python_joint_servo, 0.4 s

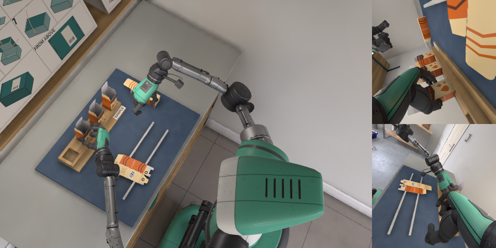R joints 75 55 -44 85 105 -91 -38, 526 -255 1021, -12 7 -99, 38 93 2, 30, tips 16 16 107, 16 78 108, 6 44 74, -10 40 66, -21 39 60. L joints 76 20 -74 80 39 -25 -46, 689 -81 952, 92 -7 -39, 8 100 0, 39, tips 15 -19 125, 24 -73 125, 6 -73 125, -10 -43 56, -22 -42 51. Torso joints 221. Base. Camera 274 420 2336, 6 -47 -88, -90 -41 16
right.servo_j([1.313, 0.966, -0.769, 1.476, 1.838, -1.582, -0.661])
right.gripper.move(0.030)
right.move_thumb(0.016, 0.016, 0.107)
right.move_index(0.016, 0.078, 0.108)
right.move_middle(0.006, 0.044, 0.074)
right.move_ring(-0.010, 0.040, 0.066)
right.move_little(-0.021, 0.039, 0.060)
left.servo_j([1.323, 0.347, -1.292, 1.389, 0.680, -0.430, -0.798])
left.gripper.move(0.039)
left.move_thumb(0.015, -0.019, 0.125)
left.move_index(0.024, -0.073, 0.125)
left.move_middle(0.006, -0.073, 0.125)
left.move_ring(-0.010, -0.043, 0.056)
left.move_little(-0.022, -0.042, 0.051)
torso.move(0.221)
base.move(0.000, 0.000, 0.000)

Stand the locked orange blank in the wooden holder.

left.servo_j([1.321, 0.346, -1.290, 1.390, 0.676, -0.432, -0.796])
left.gripper.move(0.049)
left.move_thumb(0.015, -0.013, 0.125)
left.move_index(0.024, -0.080, 0.125)
left.move_middle(0.006, -0.080, 0.125)
left.move_ring(-0.010, -0.042, 0.058)
left.move_little(-0.021, -0.041, 0.052)
